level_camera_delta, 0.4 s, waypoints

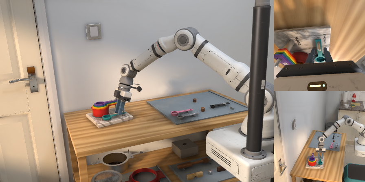R -129 520 1442, -31 94 -16, 47 0 -88, 29. Base. Camera 571, -2 27 96, 100 6 0

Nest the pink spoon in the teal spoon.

R528461502500500499505 B500500500
